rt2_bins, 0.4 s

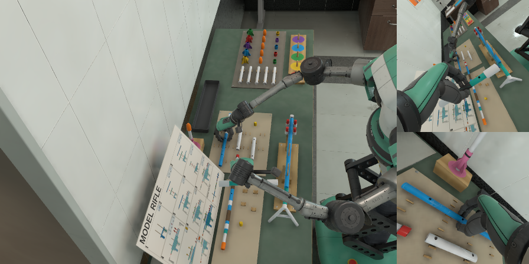R 694 -232 781, 0 0 -100, 99 -11 0, 20, tips 15 29 124, 23 64 125, 6 64 125, -10 41 66, -22 39 60. L 573 216 1077, 0 1 -100, -1 100 1, 11, tips 15 -31 124, 23 -58 125, 6 -57 126, -9 -40 61, -20 -38 57. Base. Camera 540 981 2188, 15 -66 -74, -99 -9 -12

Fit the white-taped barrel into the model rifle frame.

0 128 128 128 128 128 128 255 128 130 128 128 127 128 128 125 128 128 128 128 128 128 128 128 128 128 128 128 128 255 128 128 128 128 128 128 128 128 128 128 128 128 128 128 128 128 128 128
